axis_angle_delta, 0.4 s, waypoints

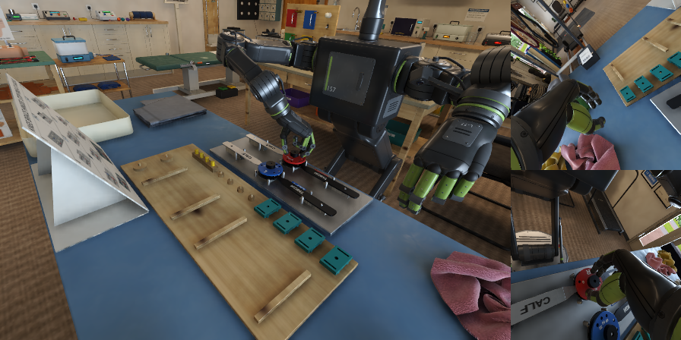R 351 26 64, 0 0 -100, -70 71 0, 33, tips 16 22 124, 24 70 125, 6 71 125, -10 41 61, -22 40 54. L 482 391 181, 0 1 -100, -100 0 0, 25, tips 15 -27 124, 24 -67 125, 6 -67 125, -10 -40 66, -21 -39 60. Base. Camera 906 457 440, -57 -62 -55, -76 65 4

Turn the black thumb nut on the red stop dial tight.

right position: -0.1 0.2 0.1; rotation: 0.01 0.00 1.00 51.9; gripper: 3.2; thumb: -0.1 0.1 0.0; index: 0.0 0.0 0.0; middle: 0.0 0.1 0.0; ring: 0.0 0.0 0.2; little: 0.0 -0.1 0.4
left position: -0.1 0.2 0.0; rotation: -0.79 -0.59 0.20 0.1; gripper: 2.5; thumb: 0.0 0.0 0.0; index: 0.0 0.0 -0.1; middle: 0.0 0.0 0.0; ring: 0.0 0.1 0.0; little: 0.1 0.0 0.0
base: 0.0 0.0 0.0
